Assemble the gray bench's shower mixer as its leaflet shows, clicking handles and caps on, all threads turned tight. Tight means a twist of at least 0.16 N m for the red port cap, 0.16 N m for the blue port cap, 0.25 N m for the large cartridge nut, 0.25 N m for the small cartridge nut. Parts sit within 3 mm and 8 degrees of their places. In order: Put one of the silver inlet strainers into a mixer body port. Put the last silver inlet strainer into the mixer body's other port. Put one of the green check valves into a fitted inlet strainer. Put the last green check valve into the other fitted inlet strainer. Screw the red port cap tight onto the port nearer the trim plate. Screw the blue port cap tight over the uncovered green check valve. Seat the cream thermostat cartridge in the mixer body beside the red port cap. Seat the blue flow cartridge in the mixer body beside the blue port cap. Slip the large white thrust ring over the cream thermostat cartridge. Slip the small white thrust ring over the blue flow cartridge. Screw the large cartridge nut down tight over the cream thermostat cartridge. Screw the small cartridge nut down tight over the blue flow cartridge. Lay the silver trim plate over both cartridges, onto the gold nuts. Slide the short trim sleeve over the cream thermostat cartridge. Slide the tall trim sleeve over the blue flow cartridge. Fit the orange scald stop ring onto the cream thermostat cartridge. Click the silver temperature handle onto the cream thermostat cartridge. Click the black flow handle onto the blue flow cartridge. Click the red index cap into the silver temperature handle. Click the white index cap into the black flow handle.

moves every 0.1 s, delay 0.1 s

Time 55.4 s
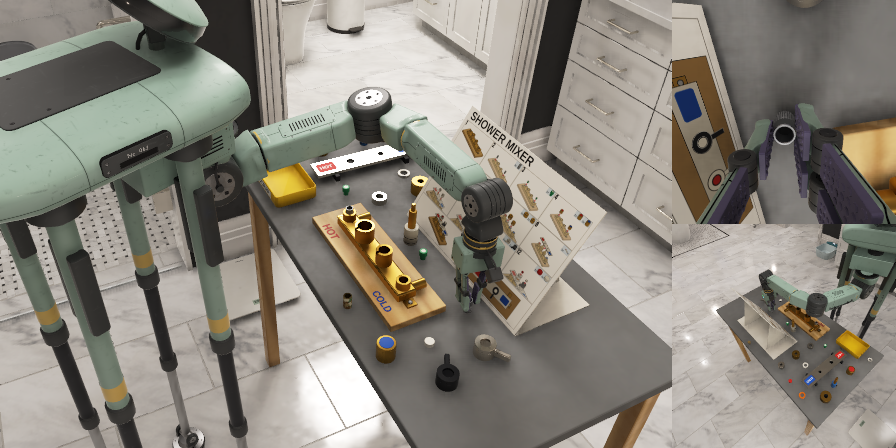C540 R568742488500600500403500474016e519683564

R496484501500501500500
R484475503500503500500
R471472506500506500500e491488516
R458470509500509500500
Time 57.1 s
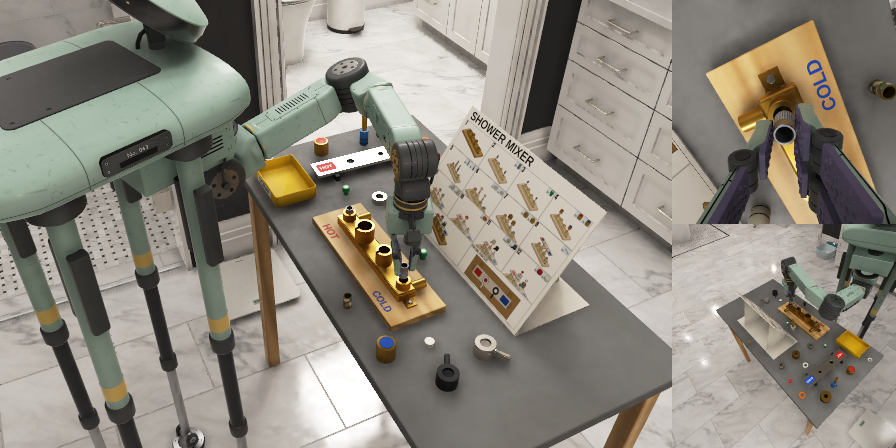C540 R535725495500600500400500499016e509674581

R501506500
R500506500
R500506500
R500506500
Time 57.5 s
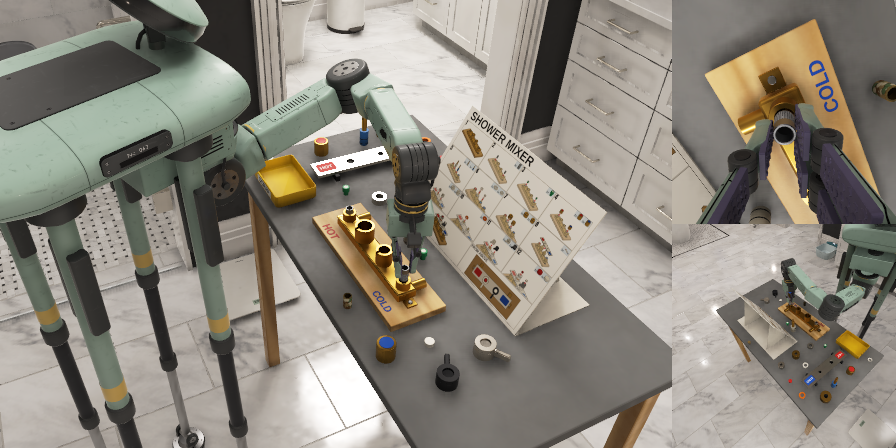C540 R535728495500600500400500499016e509675581

R500506500
R500506500
R500506500
R500506501
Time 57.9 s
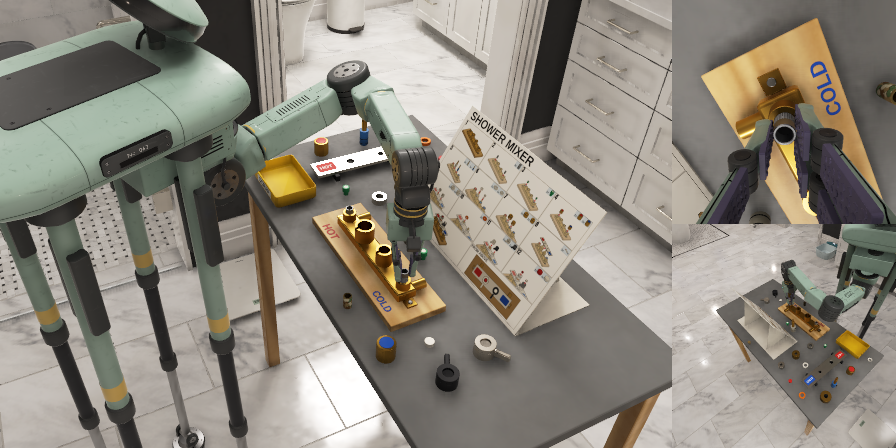C540 R535730495500600500400500499016e509676581

R500506500
R500506500
R500504500
hold
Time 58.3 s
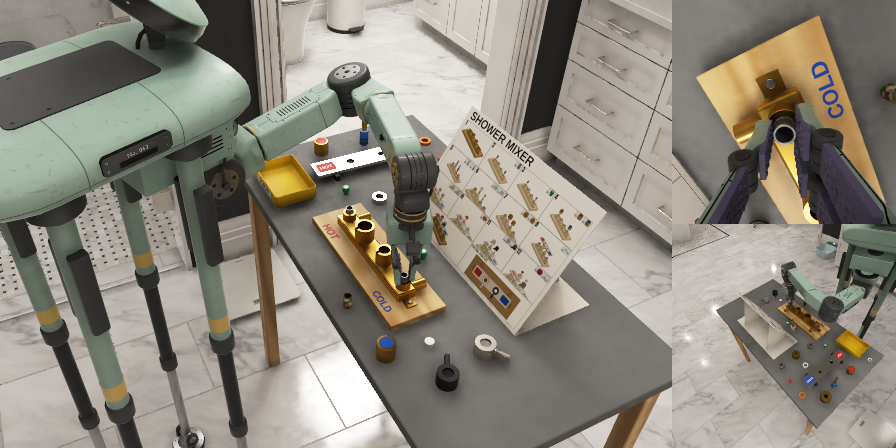C540 R535732495500600500400500499016e509677581

R500500500
hold
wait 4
R500499500500500500511
hold
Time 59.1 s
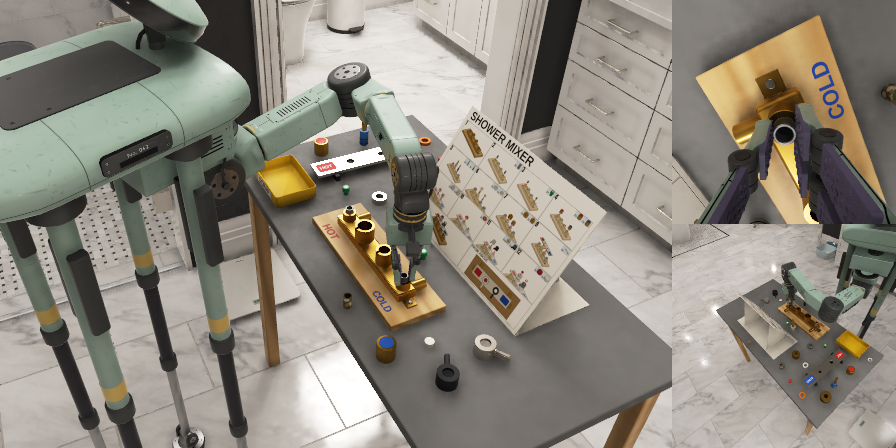C540 R535732495500600500400500499017e509677582

hold
hold
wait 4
R500501500
hold
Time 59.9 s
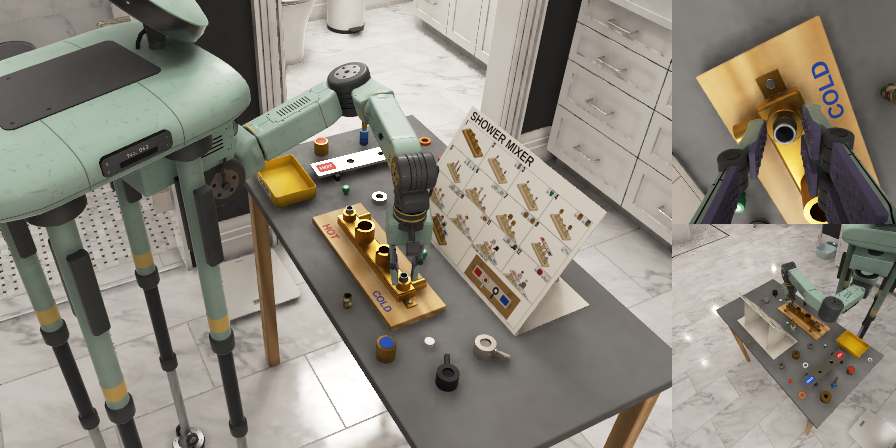C540 R535732495500600500400500499028e509677582

hold
hold
R500492500
R499484501
R497476509500498500500
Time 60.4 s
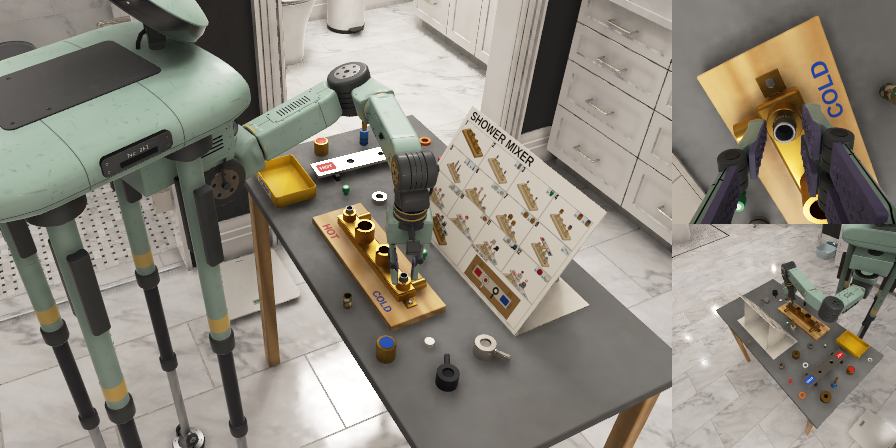C540 R535729495500600500400500499028e509676582

R494476519500494500503
R489483535500489500500
R485493547500486500504
R483499555501484500500
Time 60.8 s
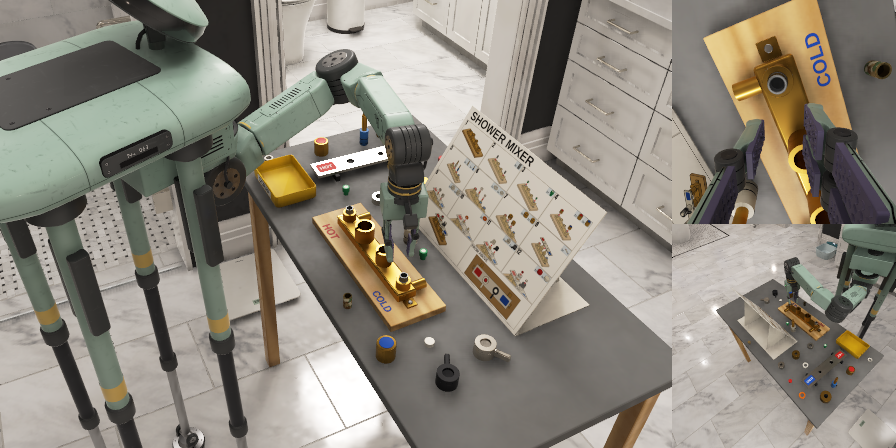C540 R532723505500600500401500488031e503672588

R482500556501483501500
R482500557500483501500
R482501557500483501503
R481501559500482500500
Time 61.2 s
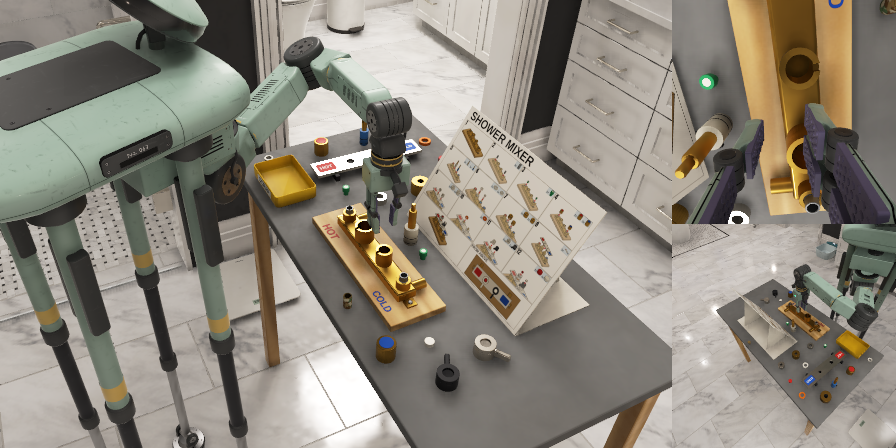C540 R524722531500600500407500462035e479674609

R481500558501482500500e444510528
R482500559501482501500
R482500558501483501504e440504518
R482500557500483501500e439499512
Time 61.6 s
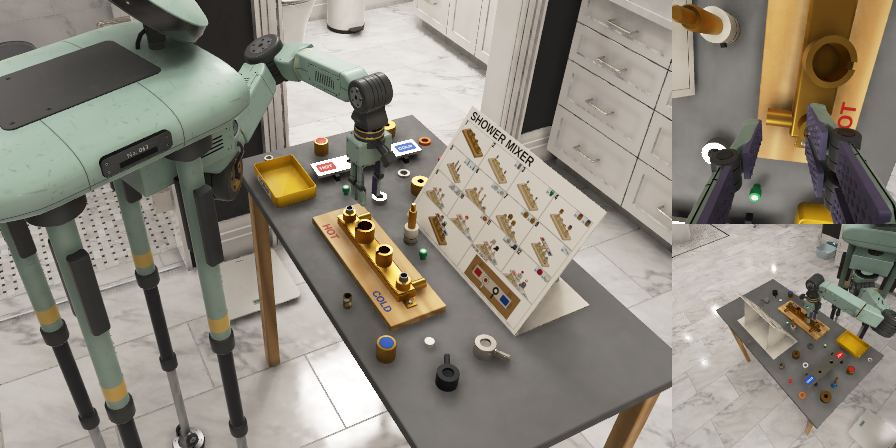C540 R516723555500600500420500441038e455678620

R482500558501483500500e439499508
R482502557501483500500e440491501
R483505554501484501500e447492498
R487515542500487501500e461503499
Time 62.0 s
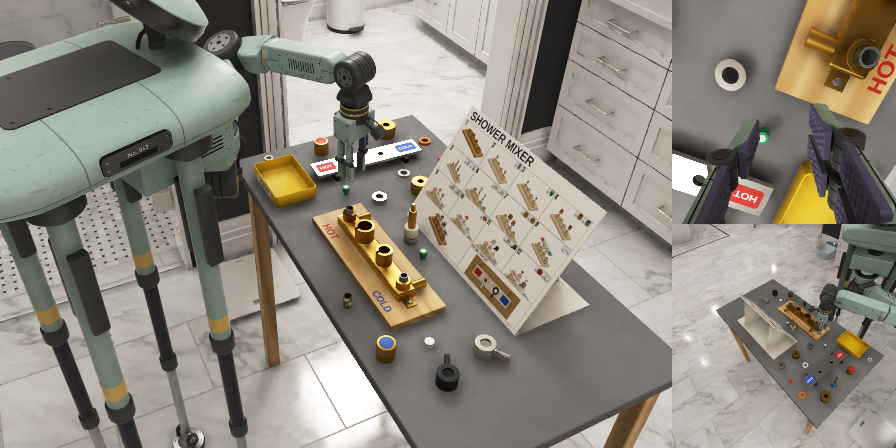C540 R510723575500600500434500425039e436677622

R491526529500491500503
R496529515
R499522506501498500500
R500512501
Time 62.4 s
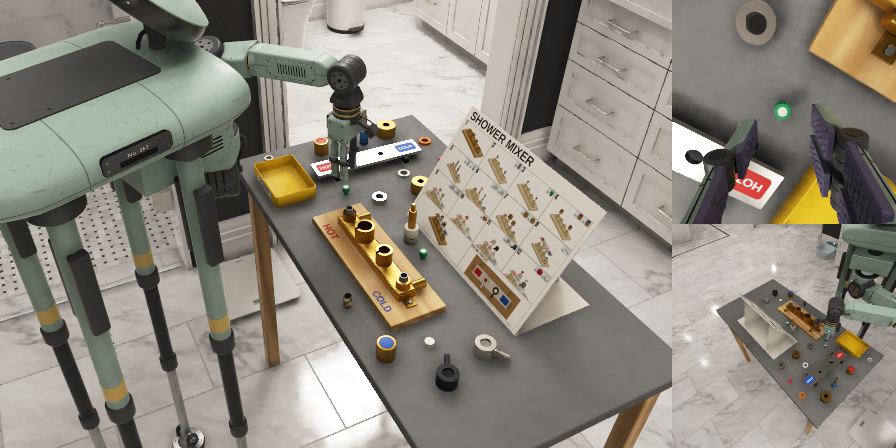C540 R506732586500600499442499418042e424680621

R500504499
hold
hold
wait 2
R500505500500500500497
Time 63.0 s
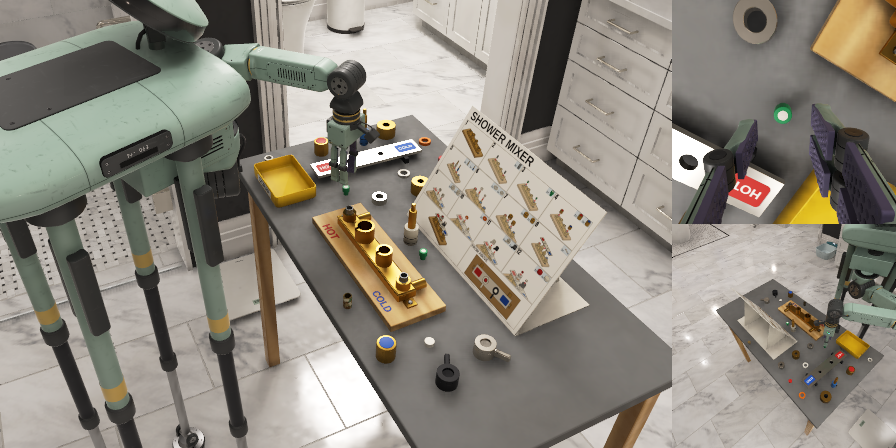C540 R506734586500600500443500418042e424681622

R500511500500500500491
R500518500
R500522500500500500491
R500520500
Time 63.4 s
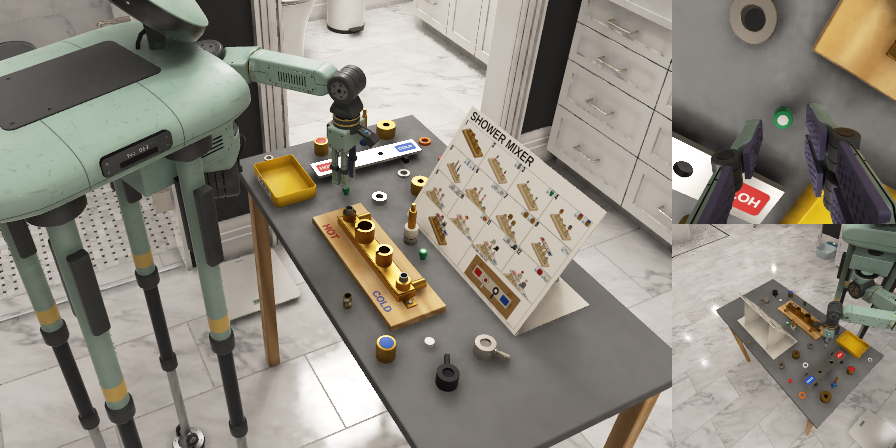C540 R506738586500600500443500418033e424683622

R500515500
R500507500
hold
hold
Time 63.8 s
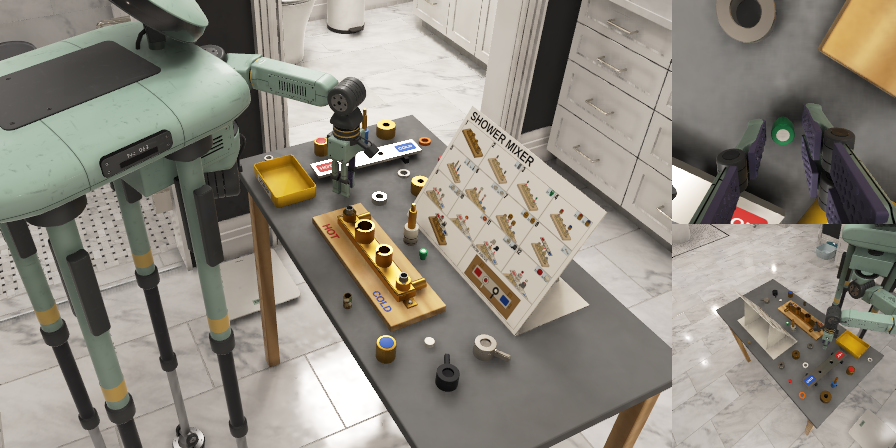C540 R506745586500600500443500418028e424686623

R500500500500500500485
hold
hold
hold
hold
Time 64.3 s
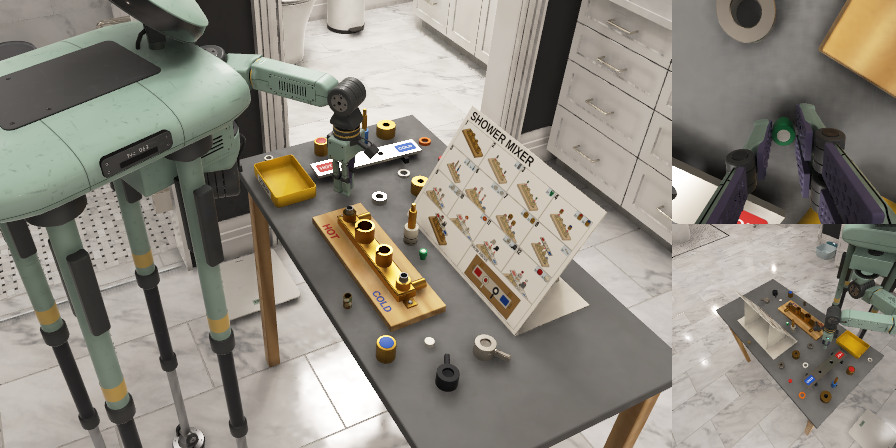C540 R506745586500600500443500418017e424686623

hold
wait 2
R500491499500501500500
R500482495500502500500
R501474483500506500500
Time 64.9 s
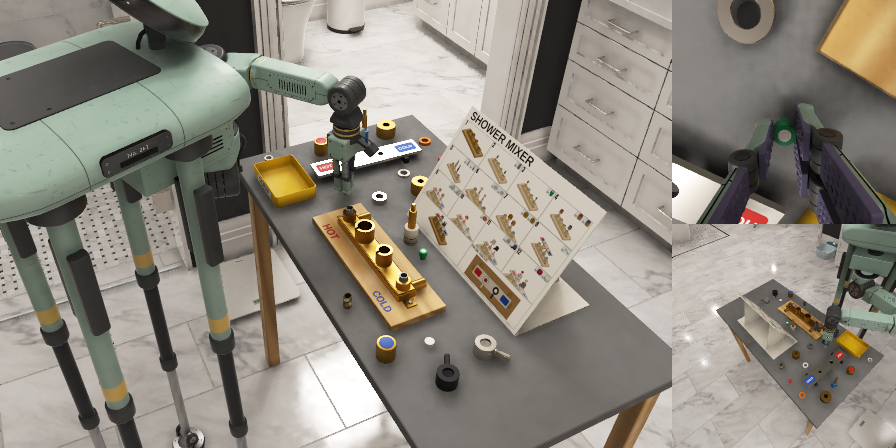C540 R506741585500600500442500419016e424685622

R502470468500510500500
R503468456500514500500
R503466449500516500500
R503467448500516501500
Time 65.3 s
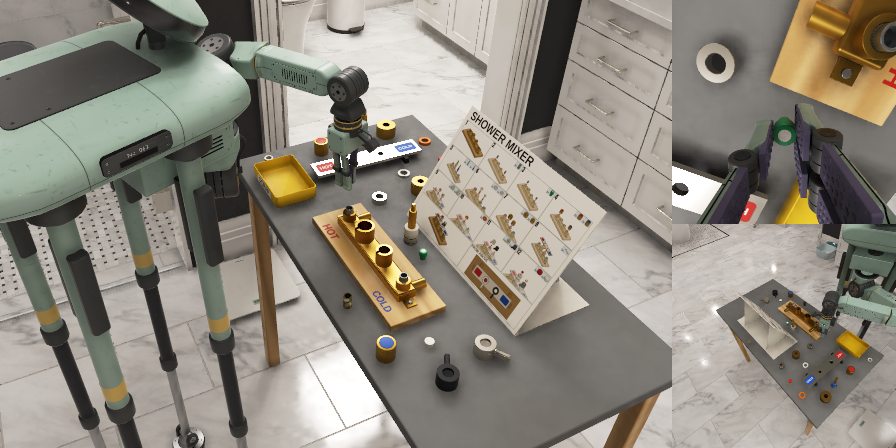C540 R507730572501600501431501428016e431679622

R502469449499516501500
R502482458499513501500
R501496469499510500500
R501510483499506500500
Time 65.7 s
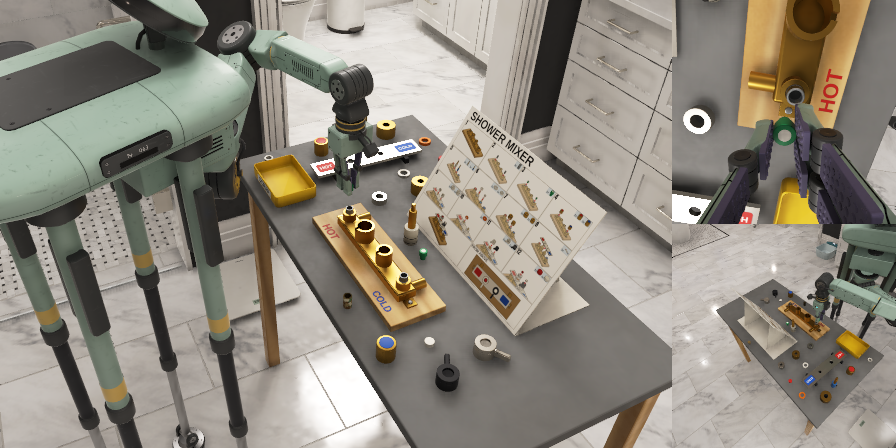C540 R508720553500600501418500443016e446670619

R501516493
R501513498
hold
hold
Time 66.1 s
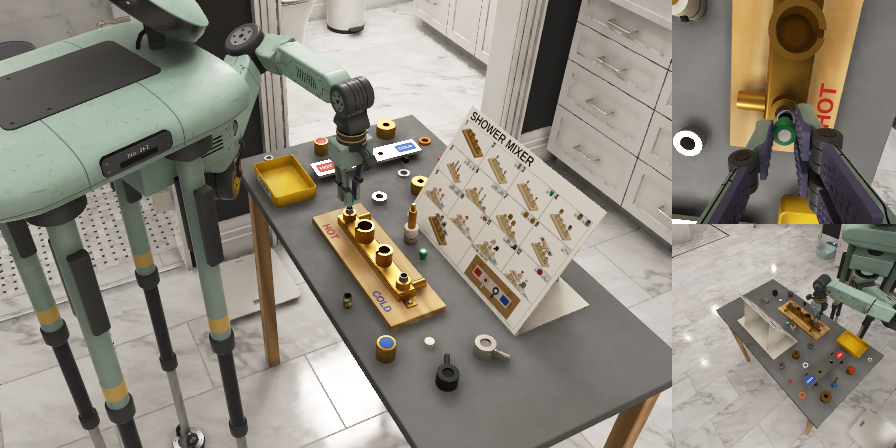C540 R508725550500600500416500446016e450671619

hold
R499501500
R499504500
R499505500
R500506500
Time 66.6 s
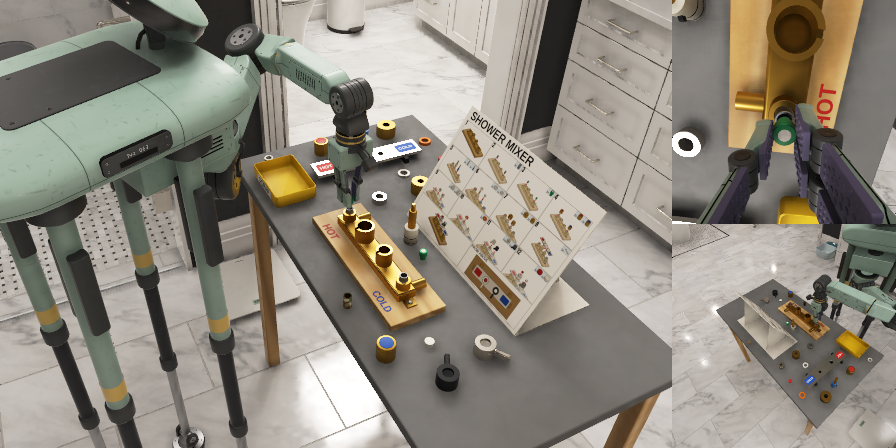C540 R508726550500600500416500447016e450672619

R500506500
R500506500
R500506500
R500506500
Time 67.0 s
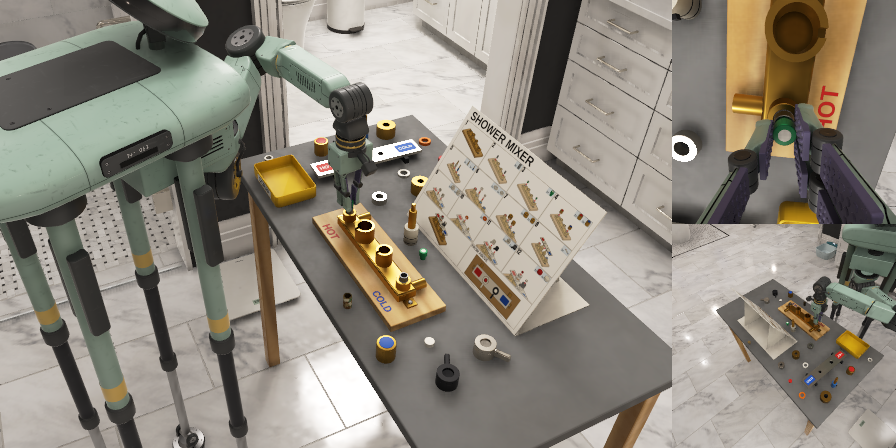C540 R508728550500600500416500446016e450673619

R500505500
R500503500
hold
hold
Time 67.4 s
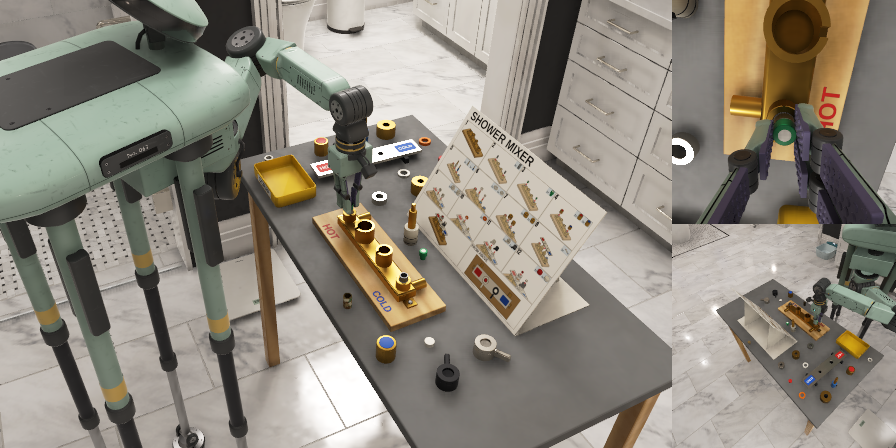C540 R508730550500600500416500446016e450673619

R500501500500500500511
hold
hold
hold
hold
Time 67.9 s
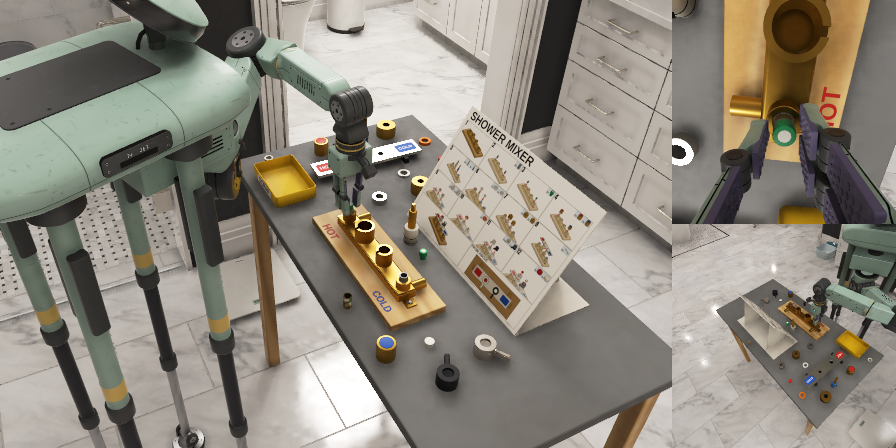C540 R508730550500600500416500446027e450673619

hold
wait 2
R501492500
R502484499
R507480492
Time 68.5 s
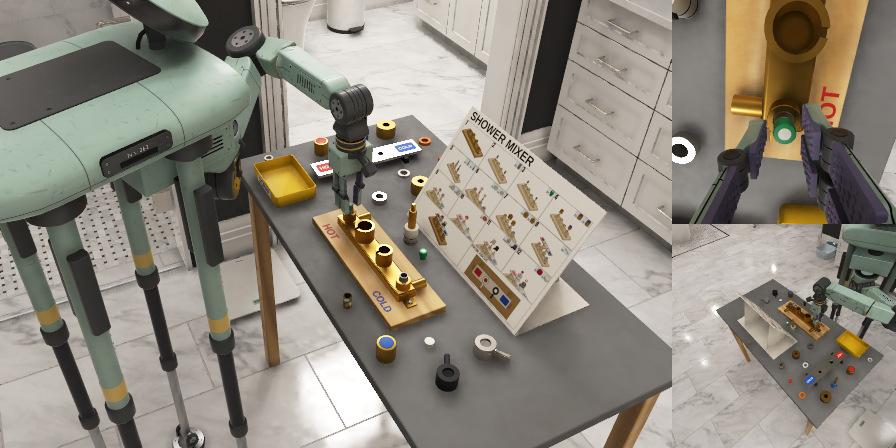C540 R508727550500600500416500446027e450672619

R514482483
R525490471500499500500
R535498462500498500504
R544502462500498500500e559494475
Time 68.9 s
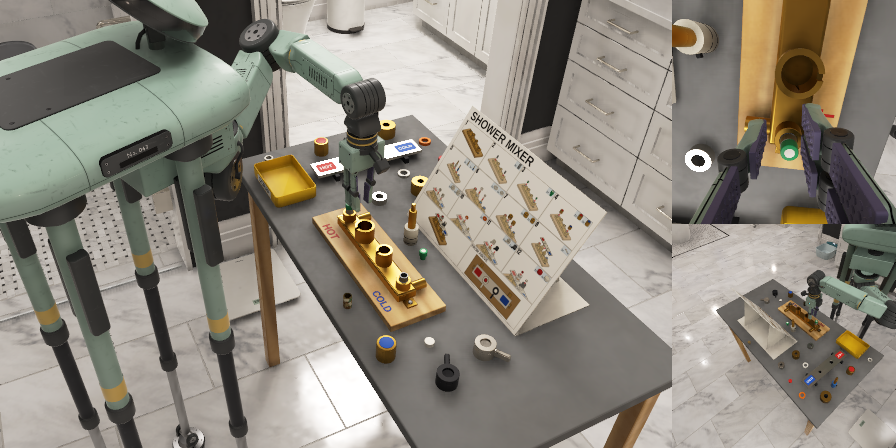C540 R516722541500600500416500446027e459667615

R550503468500498500509e560512476
R554504477e553518477
R556507484499498499506
R549515490
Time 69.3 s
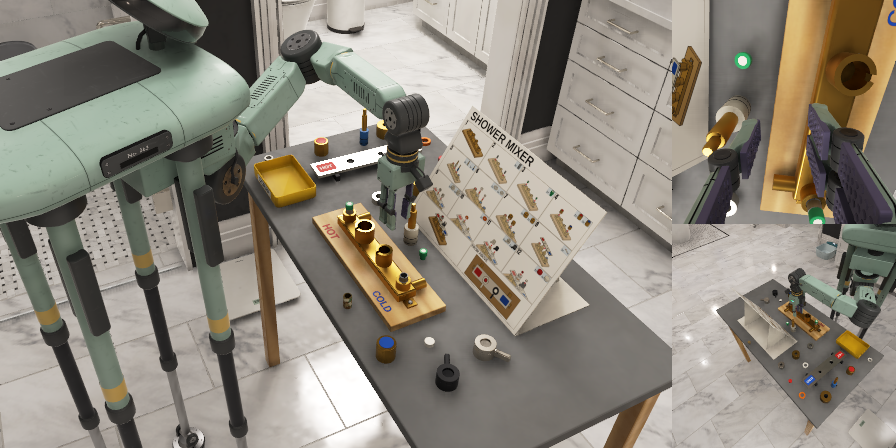C540 R536724529499600500417499444038e483669605

R536524494
R520526498
R508522500
R502512501
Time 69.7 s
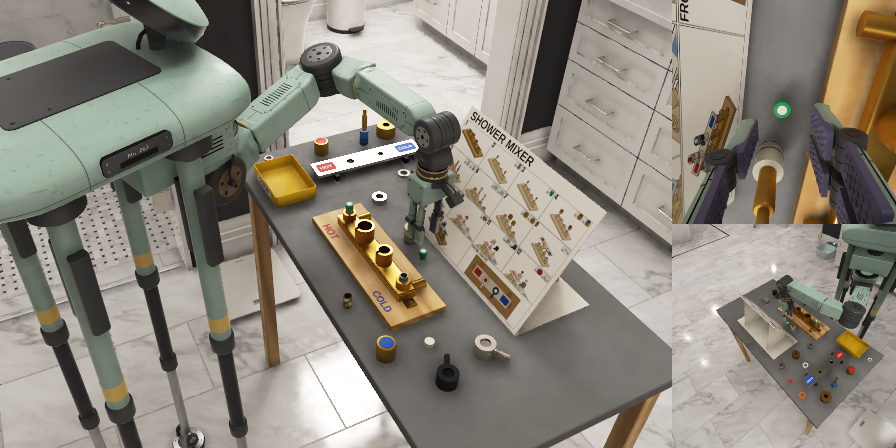C540 R549732527499600500418499443041e494674598

hold
hold
hold
R500505500500499500497
R500511500500500500492
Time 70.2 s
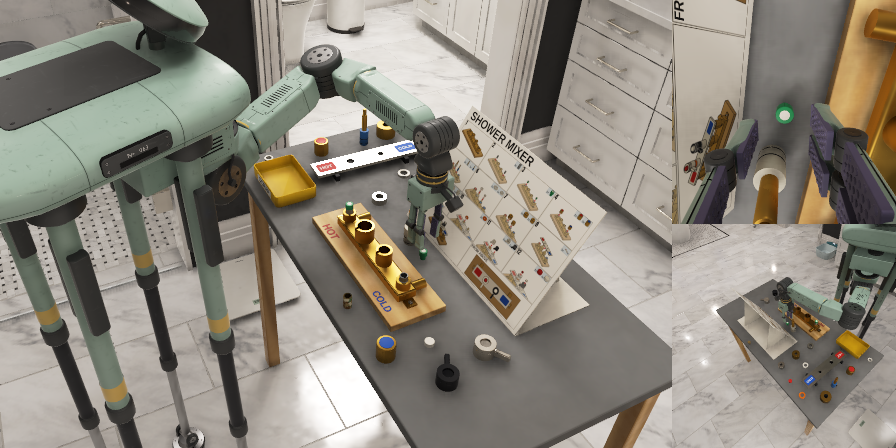C540 R549734527500600500418500443041e494675599

R499519500500500500500
R499523500500500500494
R500520500
R500515500
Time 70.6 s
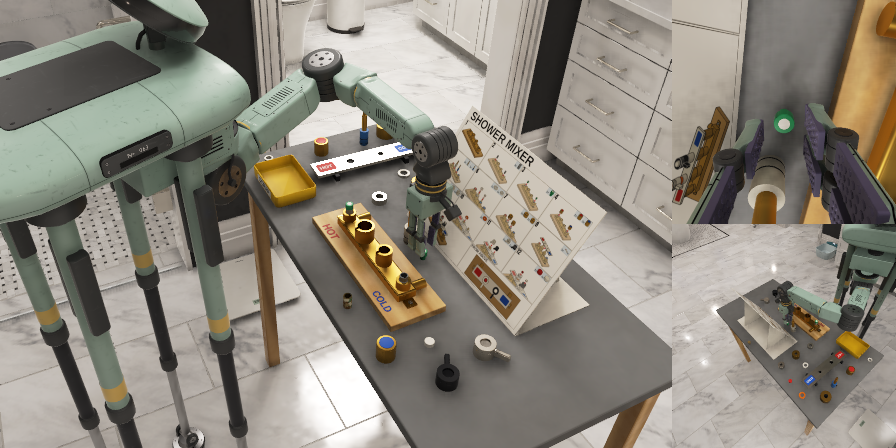C540 R549742527500600500418500442029e495679599

hold
R500503500
R500500500
R500500500500500500485
hold
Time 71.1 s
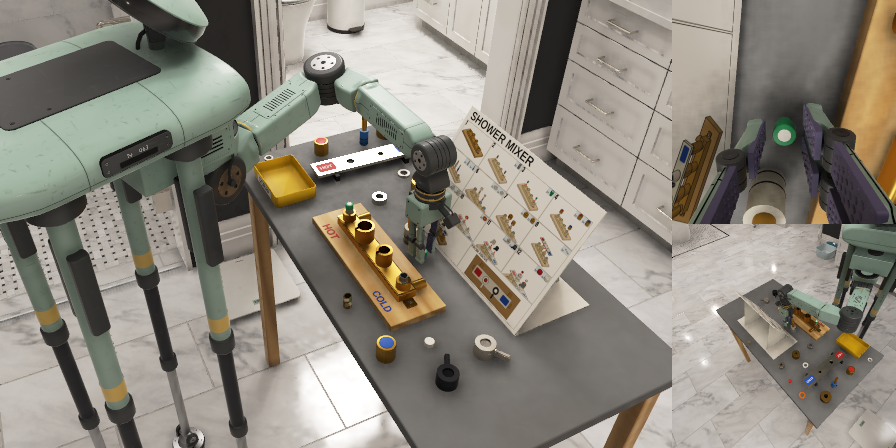C540 R549745527500600500418500442029e495680599

hold
hold
hold
hold
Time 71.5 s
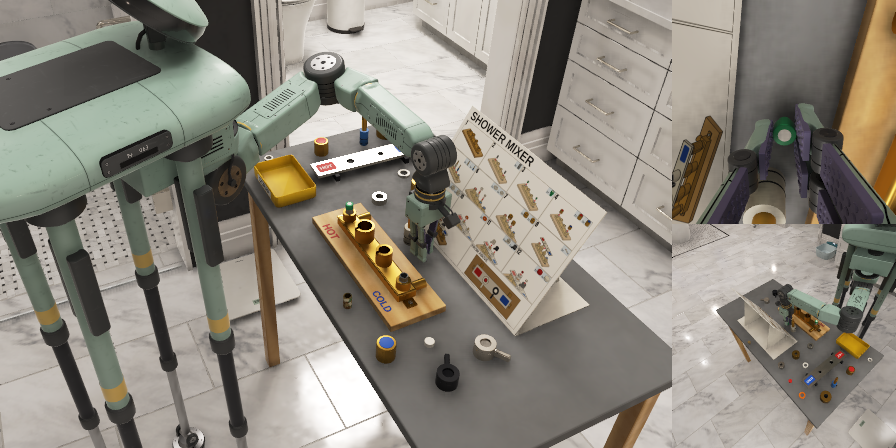C540 R549745527500600500418500442016e495680599

R500500500500500500497
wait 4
R500493500
R499484498
R497470493500502500500
R494461484500504500500
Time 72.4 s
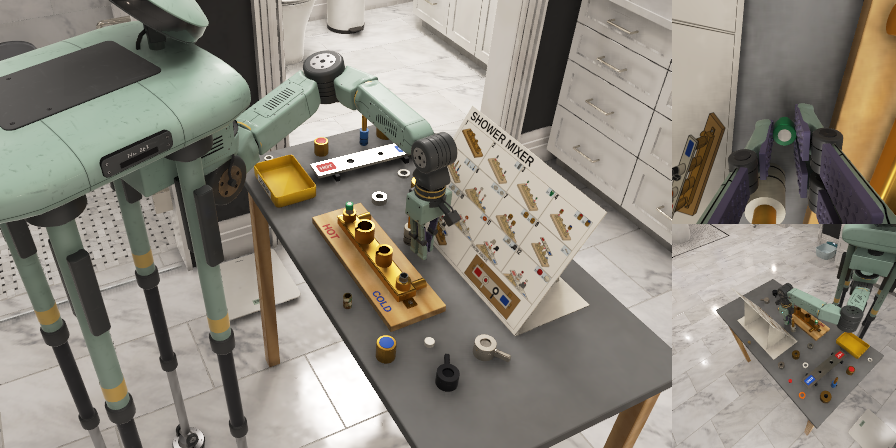C540 R549741526500600500418500443016e495677599

R488463471500507500500
R482472459500509500500
R478480451501511501500
R478485450500511501500
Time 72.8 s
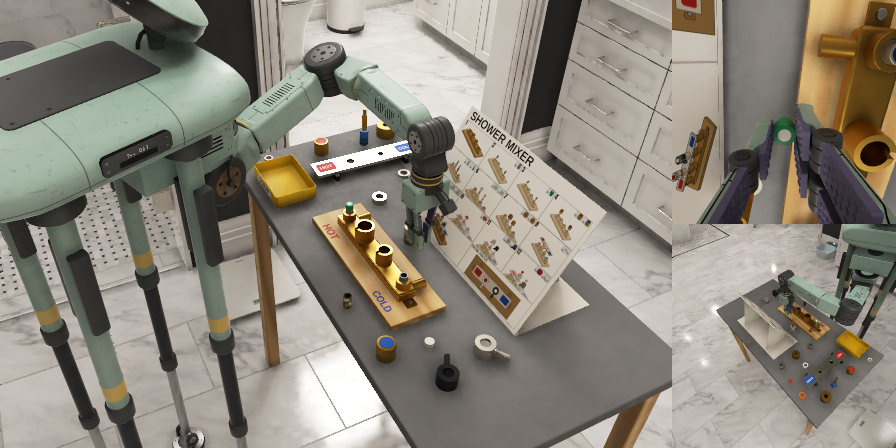C540 R543727514501600500413500451016e500669591

R481490456500510500500
R485493465500508500500
R491500478500505500500
R496507489
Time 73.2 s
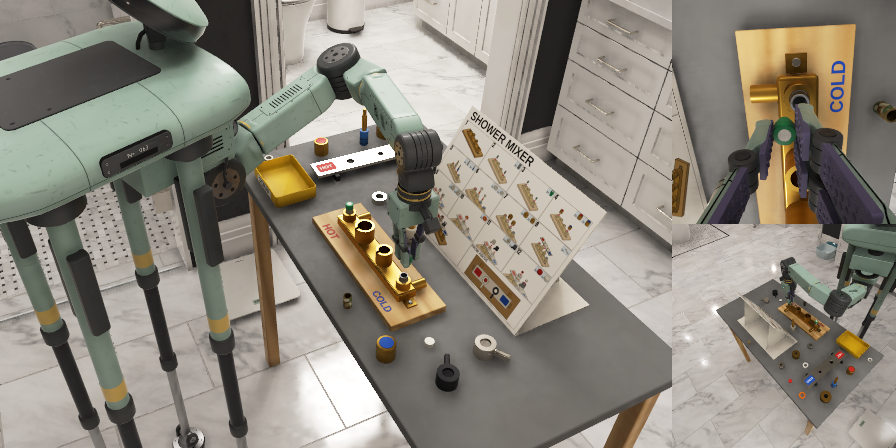C540 R536723497500600501407501463016e506666581

R498508496
hold
hold
hold
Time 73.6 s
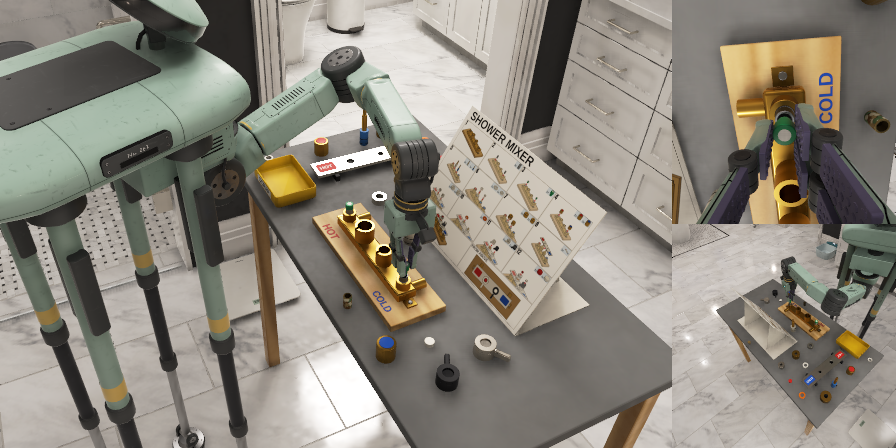C540 R535725495500600500407500464016e506667581

R500501501
R500503500
R500505500
R500506500
R499506500
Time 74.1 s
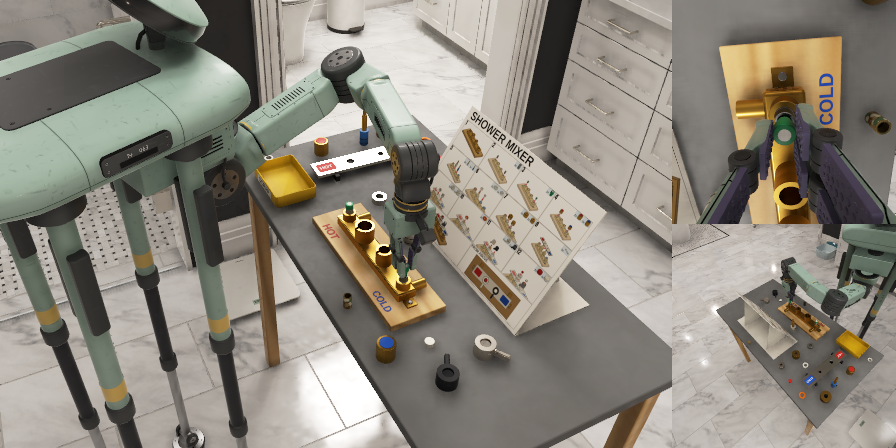C540 R535727495500600500407500464016e507668581

R499506500
R500506500
R500506500
R500505500
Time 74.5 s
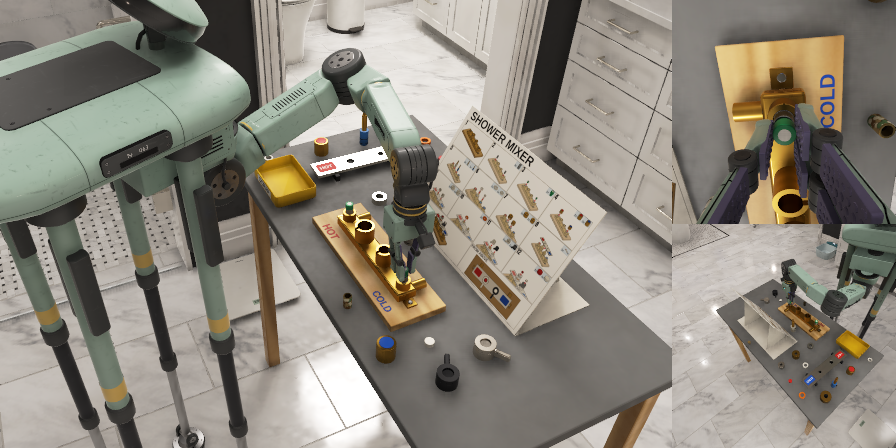C540 R535729495500600500407500464016e507669581

hold
hold
R500501500500500500511
hold
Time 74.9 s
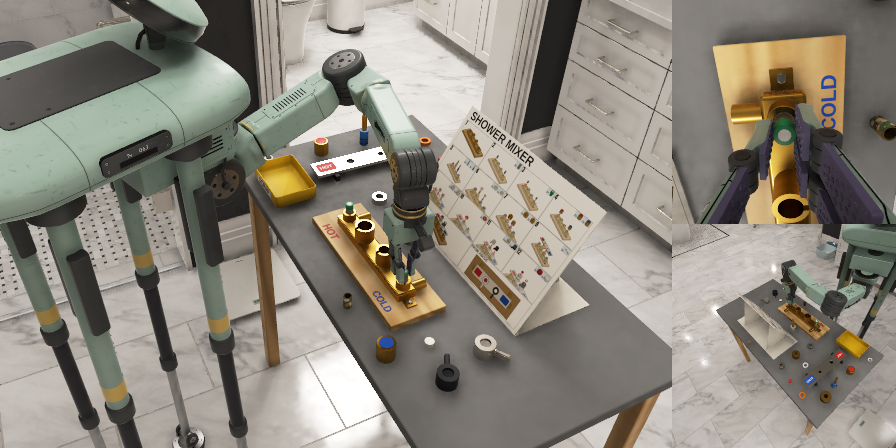C540 R535730495500600500407500464016e507669581

hold
hold
hold
hold
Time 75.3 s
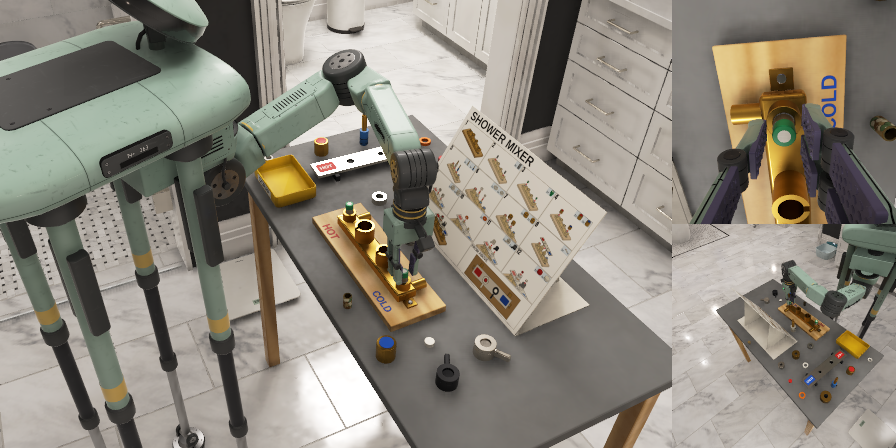C540 R535730495500600500407500464027e507669581

R501492500
R500483502
R498471507500498500500e493491505
R495467515500496500503
R491474529500491500500
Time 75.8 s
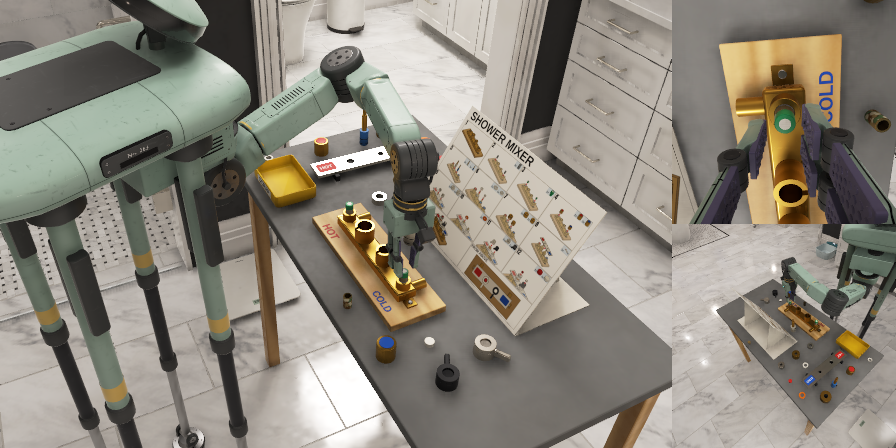C540 R534722497500600500407500463027e504666583

R486487542500487500506
R483498552500484500500
R482503556500483501503
R482505557500483501500
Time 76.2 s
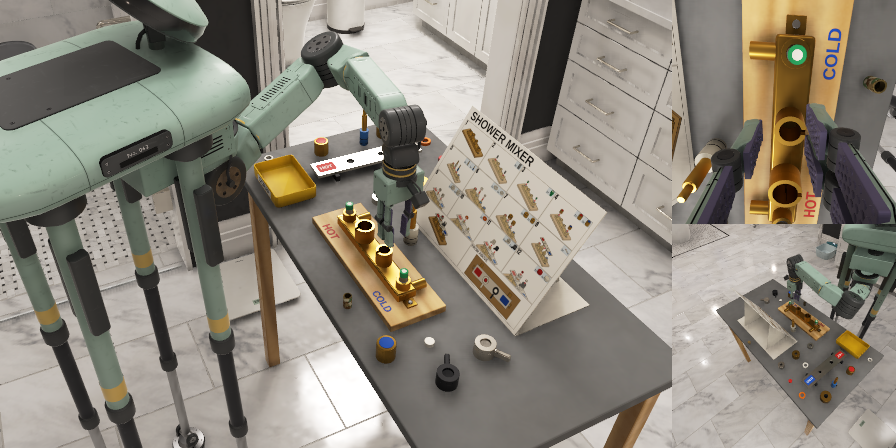C540 R530717511501600500414501449034e494665594

R481506557500483501503
R481506556500483501500
R481506558501482501503
R482506557501482500500
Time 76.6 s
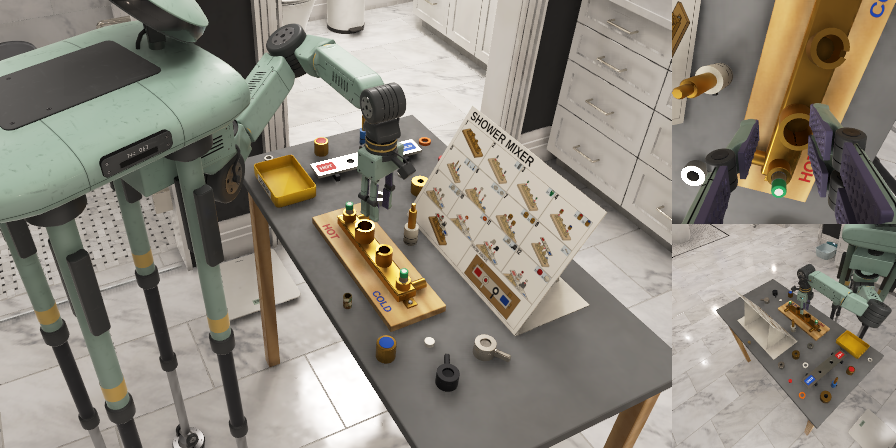C540 R522719535500600499429500429039e472668610

R482506556501482500500
R482506557500482501500e444515517
R482505556500483501505e447516512
R482505557501483500500
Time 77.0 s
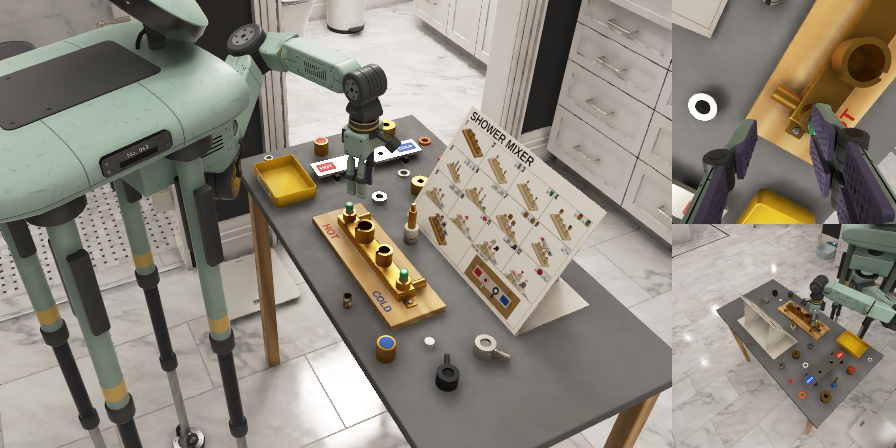C540 R514722561500600499452499412043e443675621

R482505557501483500505
R482506558501482500500
R481506558500482501503
R482505556500483501500e458498493
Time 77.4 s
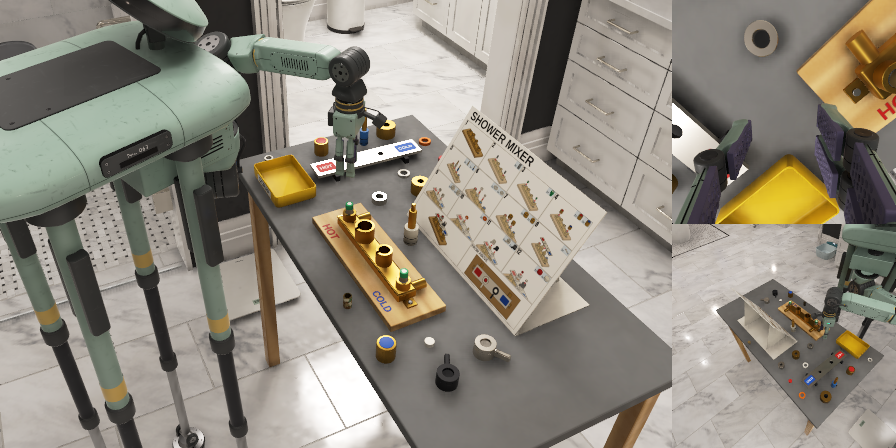C540 R506724584501600499475500403051e423679621

R482505557501483500503e461490489
R482505558501482500500e466492489
R482506557501482500503
R482505558501483500500
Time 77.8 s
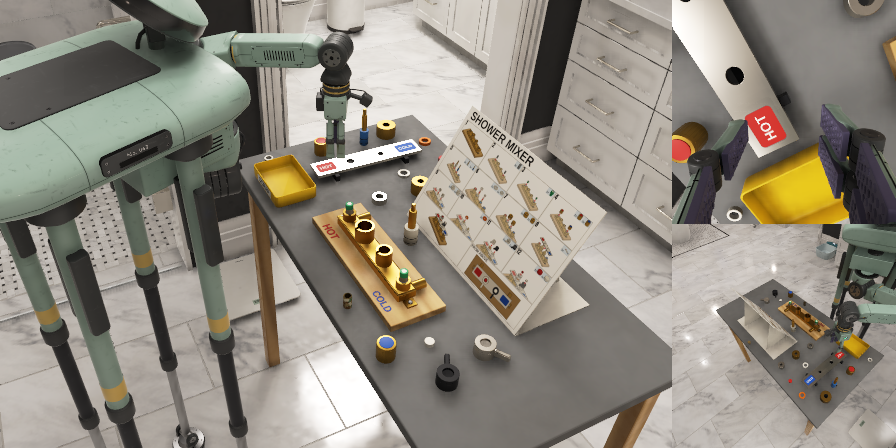C540 R499726607500600499500499400057e408678617

R482506555501484500500
R485507547501485500500
R488510537501488500500
R493514523501493500500
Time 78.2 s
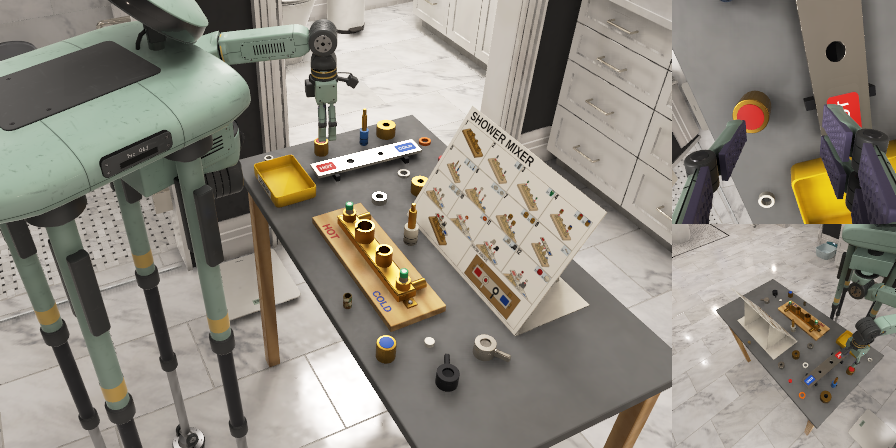C540 R493728626501600499519499402059e403679616

R497516510
R500511502
hold
R501500500500500500500
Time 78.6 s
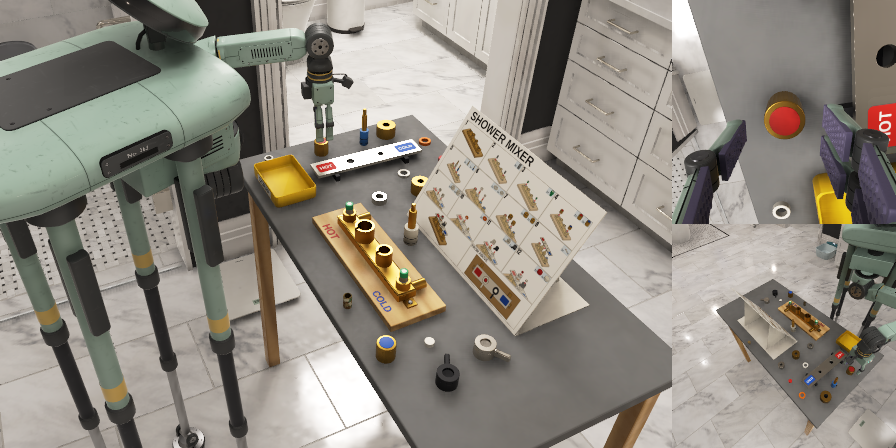C540 R491734633501600500526500403059e402682616

hold
hold
R500505499500500500497
R499512499500500500492
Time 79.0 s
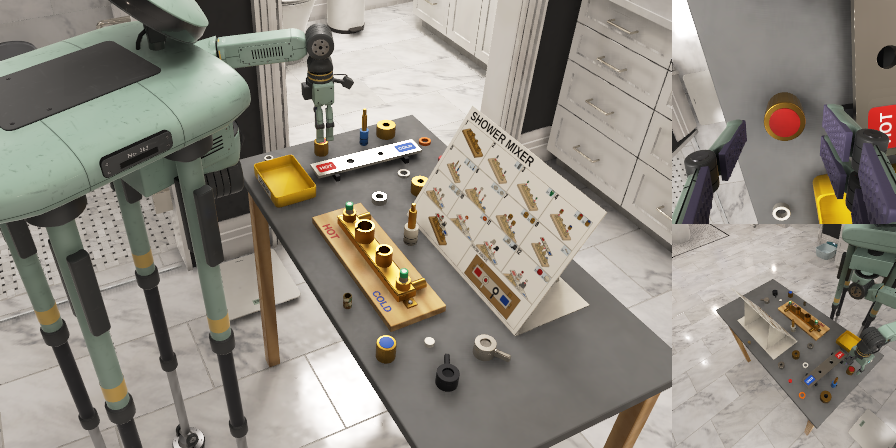C540 R491734633501600500526499403059e402682616

R499519499
R500523499500500500494
R500520499
R500516500
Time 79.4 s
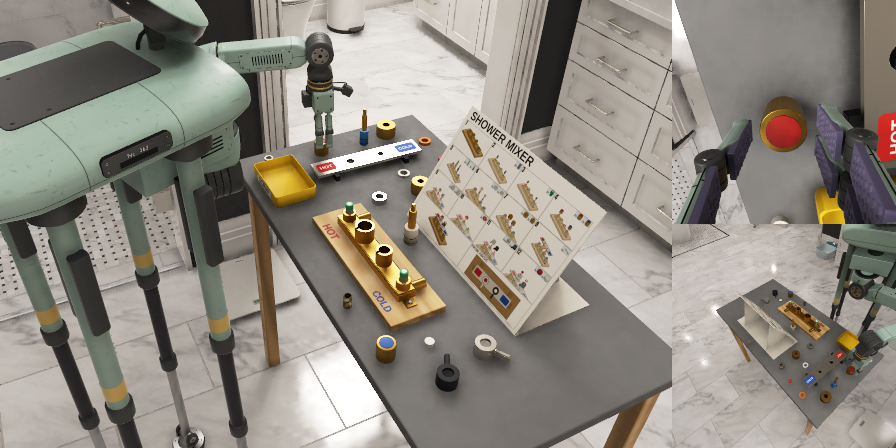C540 R491740632500600500526500403049e401685616

hold
R500503500
hold
R500501500500500500460
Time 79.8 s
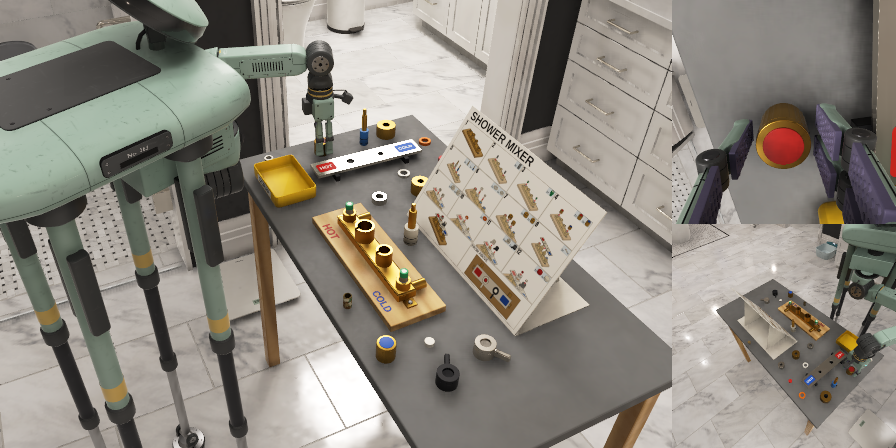C540 R491745632501600500526500403049e401687617

R500500500500500500460
R500500500500500500460
R500500500500500500460
R500500500500500500463
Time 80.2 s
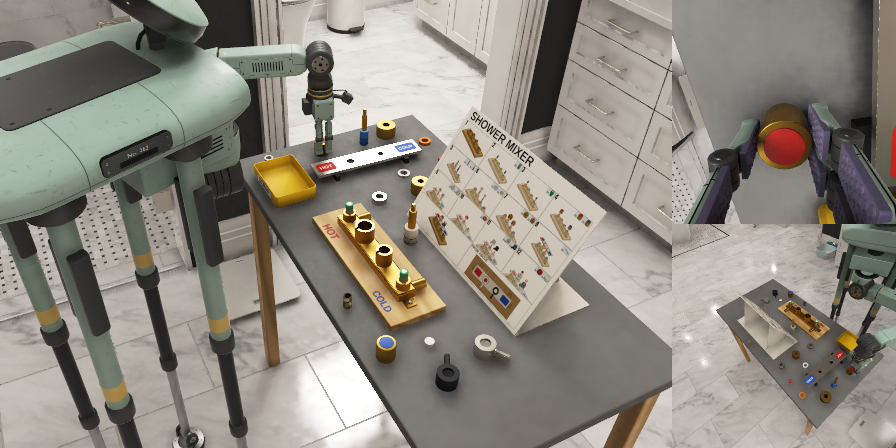C540 R491745632501600500526500403037e401687617

hold
hold
hold
hold
